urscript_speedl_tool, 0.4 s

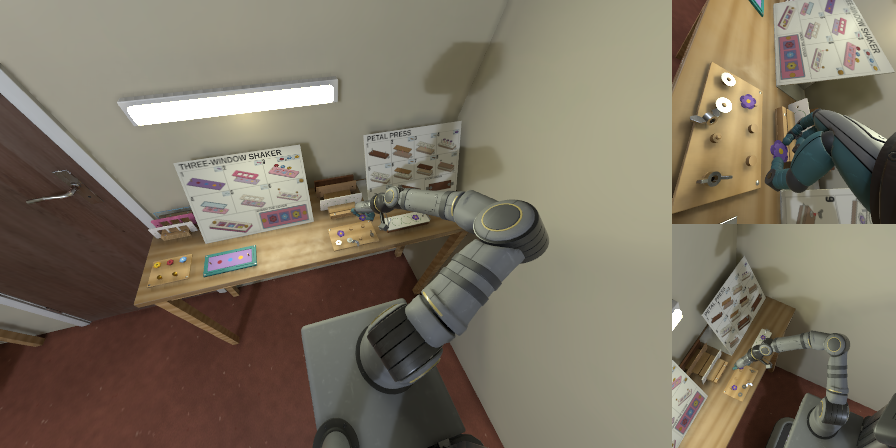R 102 657 545, 10 97 23, -90 -1 44, 12, tips 14 21 90, 14 55 92, 5 37 57. Base. Camera 1542, 0 79 62, 100 0 0

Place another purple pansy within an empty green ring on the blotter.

speedl(in_tool([-0.128, -0.186, 0.026, -0.01, 0.27, 0.09]), a=5)
rq_move(225)
set_thumb([0.000, 0.000, 0.000])
set_index([0.000, 0.000, 0.000])
set_middle([0.000, 0.000, 0.000])
set_base([0.000, 0.000, 0.000])
